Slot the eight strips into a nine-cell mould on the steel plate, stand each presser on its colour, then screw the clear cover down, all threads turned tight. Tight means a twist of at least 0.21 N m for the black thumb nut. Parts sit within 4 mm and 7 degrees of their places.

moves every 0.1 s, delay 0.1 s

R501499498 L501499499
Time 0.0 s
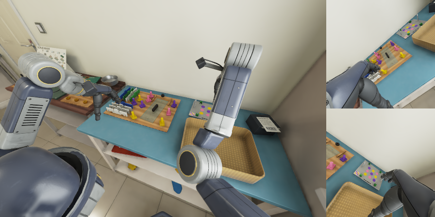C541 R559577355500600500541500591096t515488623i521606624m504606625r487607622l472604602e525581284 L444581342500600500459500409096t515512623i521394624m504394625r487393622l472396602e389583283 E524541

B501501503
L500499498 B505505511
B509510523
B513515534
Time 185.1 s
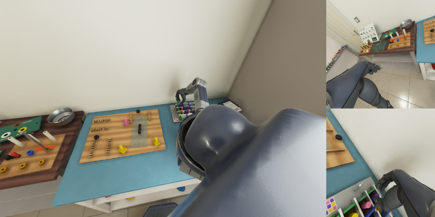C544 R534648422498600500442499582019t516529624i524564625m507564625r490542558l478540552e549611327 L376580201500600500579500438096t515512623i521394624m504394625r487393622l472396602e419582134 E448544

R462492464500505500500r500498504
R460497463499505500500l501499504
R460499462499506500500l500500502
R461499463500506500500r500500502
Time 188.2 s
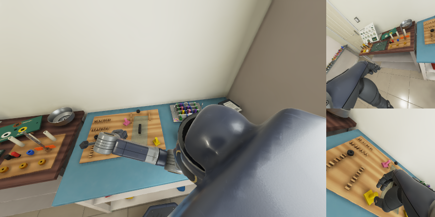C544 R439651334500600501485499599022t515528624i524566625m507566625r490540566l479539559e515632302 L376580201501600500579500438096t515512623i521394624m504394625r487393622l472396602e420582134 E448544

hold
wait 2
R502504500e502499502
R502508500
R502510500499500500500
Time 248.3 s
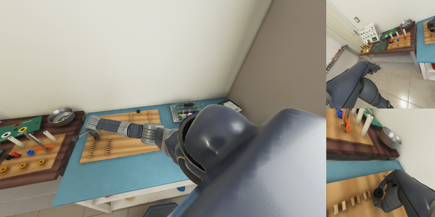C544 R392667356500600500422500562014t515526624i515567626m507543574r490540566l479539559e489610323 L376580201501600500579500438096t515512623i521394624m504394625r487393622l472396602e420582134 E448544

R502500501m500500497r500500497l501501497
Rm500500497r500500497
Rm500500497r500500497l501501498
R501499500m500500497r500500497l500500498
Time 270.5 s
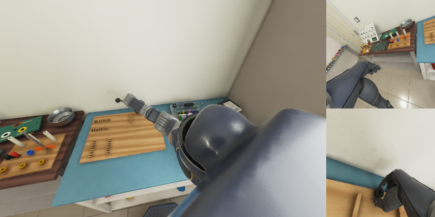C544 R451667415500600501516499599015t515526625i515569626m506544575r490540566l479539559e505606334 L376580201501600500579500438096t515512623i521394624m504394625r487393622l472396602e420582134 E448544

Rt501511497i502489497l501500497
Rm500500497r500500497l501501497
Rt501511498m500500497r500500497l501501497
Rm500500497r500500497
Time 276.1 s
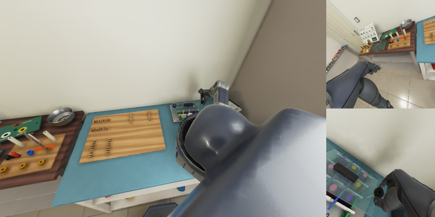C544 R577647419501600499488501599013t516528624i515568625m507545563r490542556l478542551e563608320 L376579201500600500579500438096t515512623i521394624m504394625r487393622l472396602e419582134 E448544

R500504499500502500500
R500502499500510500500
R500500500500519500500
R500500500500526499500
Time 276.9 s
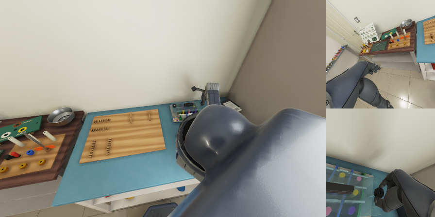C544 R577649419501600499531501595014t515527624i515568625m507545563r490542556l478542551e560612319 L376579201500600500579500438096t515512623i521394624m504394625r487393622l472396602e419582134 E448544

R501500497500504500500t501497500i500504500
R503499485t501496500i500504500
R504498473501500501500t500493500i500506500m500499505r500499502l501498502
R501498468m500498507r500498506l501497503
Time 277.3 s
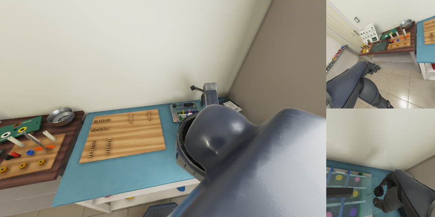C544 R577649417501600499539500592020t516524624i515574625m507545563r490542556l478542551e559614317 L376579201500600500579500438096t515512623i521394624m504394625r487393622l472396602e419582134 E448544

R495499471m500499507r500500505l500499504e487519480
R487499488i502493500m500500506r500500503l500499503
R483500506r500500502
R485500517i501499500r500500502l500500502
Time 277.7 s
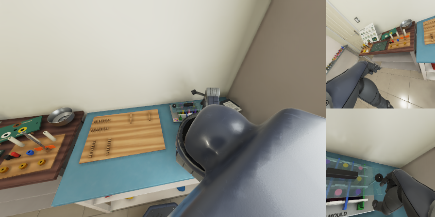C544 R575649408500600500539500592026t515519624i514575625m507543571r490541562l478540555e555621310 L376579201500600500579500438096t515512623i521394624m504394625r487393622l472396602e419582135 E448544

R488501522m500500501r500500502l501500502
R496501526i500510501r500500502
R505501525i499513502r500500502l501500502
R514501510i499512502
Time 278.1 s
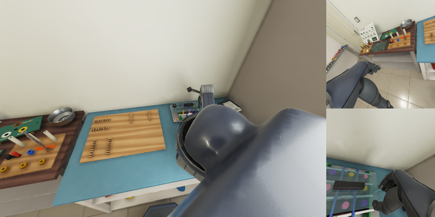C544 R570649416501600500539500592022t515518624i516568624m507543574r490541564l479539557e555617316 L376580201501600500579500438096t515512623i521394624m504394625r487393622l472396602e419582135 E448544

R517500492i499503500r500499501l500500502
R515499482i500498500r500499501l500500501
R511498480
R505499476i500491499
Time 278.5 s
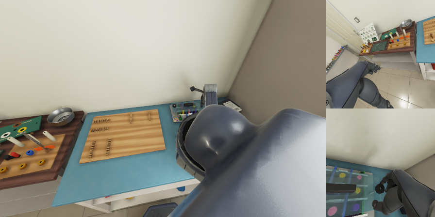C544 R576649415500600500539500592030t515518624i515583626m507543574r490540566l479539560e556617315 L376579201500600500579500438096t515512623i521394624m504394625r487393622l472396602e419582134 E448544

R496499475i500488499
R487499488i501487499e489510493
R483500505i501494500e490502506
R485500516i500501500
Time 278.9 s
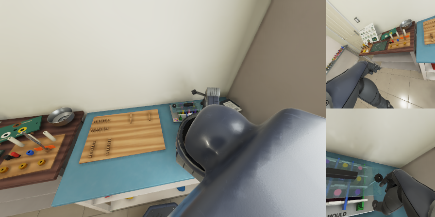C544 R575649408500600500539500592025t515518624i515573625m507543574r490540566l479539560e554622310 L376579201500600500579500438096t515512623i521394624m504394625r487393622l472396602e419582135 E448544

R488501520i500506501
R496501525i500511502
R505501525i499513502
R514501510i499513501
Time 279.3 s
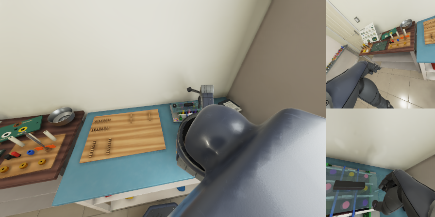C544 R570649416500600500539500592022t515518624i516568625m507543574r490540566l479539560e553618317 L376580201501600500579500438096t515512623i521394624m504394625r487393622l472396602e419582135 E448544

R517500492i500503500
R516499483i500498500
R511498480i500496500
R504499475i500492499
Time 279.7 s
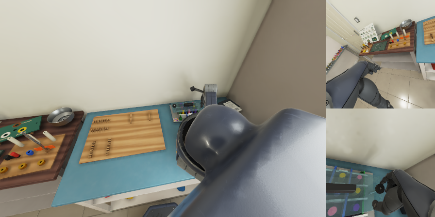C544 R576649415500600500539500592029t515518624i515582626m507543574r490540566l479539560e554617316 L376579201500600500579500438096t515512623i521394624m504394625r487393622l472396602e419582134 E448544

R496499474i500488499
R487499488i501488499
R483500506
R485500516i500501500
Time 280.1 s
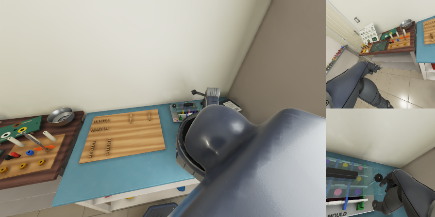C544 R575649408500600500539500592025t515518624i515573625m507543574r490540566l479539560e552622310 L376579201500600500579500438096t515512623i521394624m504394625r487393622l472396602e419582134 E448544

R488501520i501506501
R496501525i500511502e504486518
R505501525i500513502
R514501510i499512501
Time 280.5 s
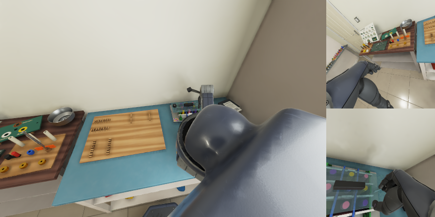C544 R570649416500600500539500592022t515518624i516569625m507543574r490540566l479539560e553618317 L376580201501600500579500438096t515512623i521394624m504394625r487393622l472396602e419582135 E448544

R517500492i499502500
R516499482i500498500
R511498480i500496500
R504499475i500491499
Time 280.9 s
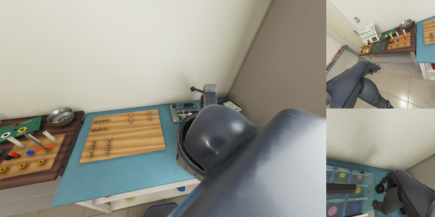C544 R576649415500600500539500592029t515518624i515583626m507543574r490540566l479539560e554617316 L376579201500600500579500438096t515512623i521394624m504394625r487393622l472396602e419582134 E448544

R496499474i500488499
R487499489i502487499
R484499506i501494500
R485500516i500501500
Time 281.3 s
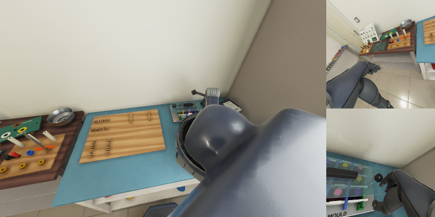C544 R575649408500600500539500592025t515518624i515573625m507543574r490540566l479539560e552622310 L376579201500600500579500438096t515512623i521394624m504394625r487393622l472396602e419582135 E448544

R488501520i500506501
R496501524i500511502
R505502524i499513502
R514501510i499513501e508490508
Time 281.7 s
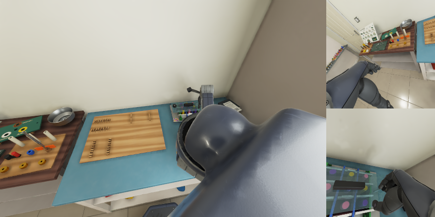C544 R570649416500600500539500592022t515518624i516568625m507543574r490540566l479539560e552619317 L376580201501600500579500438096t515512623i521394624m504394625r487393622l472396602e419582135 E448544

R517499493i499502500
R516498483i500498500
R511499479i500496500
R504500475i500492499
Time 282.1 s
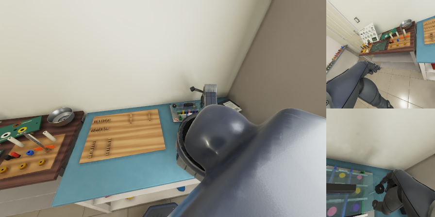C544 R576649415500600500539500592029t515518624i515582626m507543574r490540566l479539560e554617316 L376579201500600500579500438096t515512623i521394624m504394625r487393622l472396602e419582134 E448544

R496500475i501489499
R487500489i502488499
R483500505i501494500
R485500515i500501500
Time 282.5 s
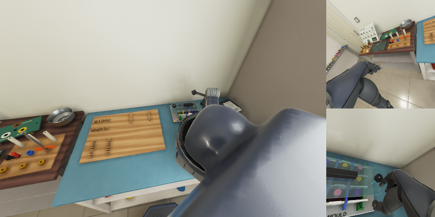C544 R576650407500600500539500592026t515518624i515575625m507543574r490540566l479539560e553622310 L376580201500600500579500438096t515512623i521394624m504394625r487393622l472396602e419582134 E448544

R488501520
R496501525i499511502
R505501526i499513502
R516501517i498513502
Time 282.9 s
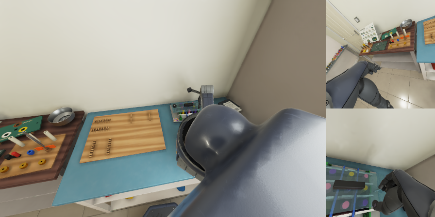C544 R570649416500600500539500592022t515518624i516567624m507543574r490540566l479539560e553618317 L376580201501600500579500438096t515512623i521394624m504394625r487393622l472396602e419582135 E448544

R521500505i500503500
R515499499i500498500
R505498499
hold
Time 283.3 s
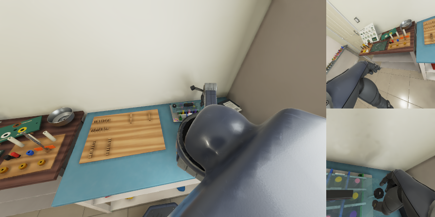C544 R577650420500600499539500592027t515518624i515578626m507543574r490540566l479539560e554614320 L376579201500600500579500438096t515512623i521394624m504394625r487393622l472396602e419582134 E448544

R500499499
R501499497
R503499484
R503499470e502516476
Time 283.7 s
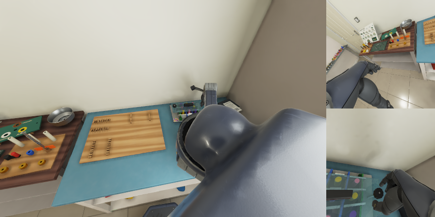C544 R577650419500600500539500592026t515518624i515576626m507543574r490540566l479539560e554615320 L376580201501600500579500438096t515512623i521394624m504394625r487393622l472396602e419582134 E448544

R500499467
R495500472i501493499
R487499489i502491499
R484499507i501497499
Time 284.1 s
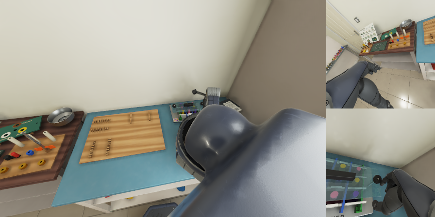C544 R577649408500600500539500592028t515518624i514580626m507543574r490540566l479539560e553622310 L376579201500600500579500438096t515512623i521394624m504394625r487393622l472396602e419582134 E448544

R485500517
R489501520i500504501
R497501524i499509502
R506501524i499512502
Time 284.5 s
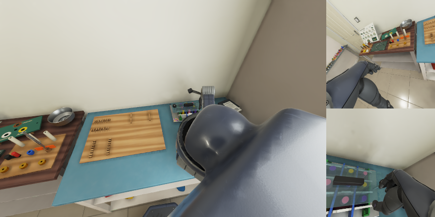C544 R570649413500600500539500592022t515518624i516567624m507543574r490540566l479539560e552620314 L376580202501600500579500438096t515512623i521394624m504394625r487393622l472396602e419582135 E448544

R514500510i498512501
R517500493i499503500
R516499483i500498500
R511499479i500495500
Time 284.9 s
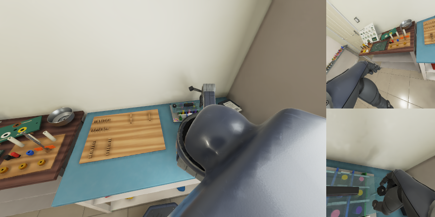C544 R574650417500600499539500592028t515518624i515579625m507543574r490540566l479539560e554617317 L376580201500600500579500438096t515512623i521394624m504394625r487393622l472396602e419582134 E448544

R505500475i500491500
R496499475i501488499e498513480
R487499489i502488499
R484500506i501497500
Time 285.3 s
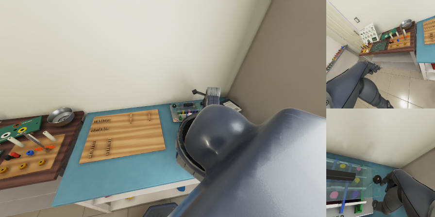C544 R576650407500600500539500592026t515518624i514576625m507543574r490540566l479539560e553622310 L376579201500600500579500438096t515512623i521394624m504394625r487393622l472396602e419582134 E448544

R485500516i500502500
R490500519i500505501
R497501524i499510501
R506501526i499512502
